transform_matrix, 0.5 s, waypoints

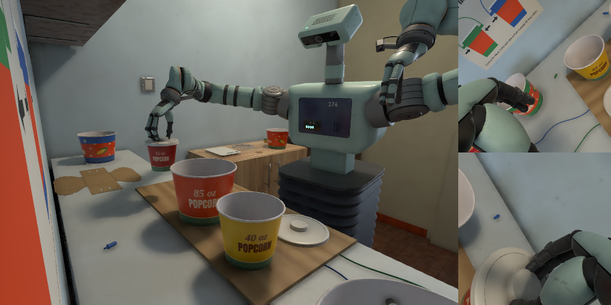R 567 -288 202, 1 1 -100, 98 20 1, 33, tips 13 16 104, 18 62 105, 3 62 105. L 349 256 321, 0 0 -100, -100 0 0, 81, tips 13 10 103, 18 -89 104, 3 -90 105. Camera 951 386 327, -69 -69 -23, -71 71 1
right matrix: -0.198 0.980 0.012 0.567 0.980 0.198 0.008 -0.288 0.005 0.013 -1.000 0.202; gripper: 0.033; thumb: 0.013 0.016 0.104; index: 0.018 0.062 0.105; middle: 0.003 0.062 0.105
left matrix: 0.001 -1.000 -0.001 0.349 -1.000 -0.001 0.001 0.256 -0.001 0.001 -1.000 0.321; gripper: 0.081; thumb: 0.013 0.010 0.103; index: 0.018 -0.089 0.104; middle: 0.003 -0.090 0.105

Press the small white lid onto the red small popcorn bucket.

right matrix: -0.200 0.980 0.002 0.574 0.980 0.200 -0.001 -0.196 -0.002 0.002 -1.000 0.272; gripper: 0.019; thumb: 0.012 0.028 0.102; index: 0.018 0.056 0.104; middle: 0.003 0.058 0.104
left matrix: 0.001 -1.000 -0.001 0.352 -1.000 -0.001 0.001 0.256 -0.001 0.001 -1.000 0.321
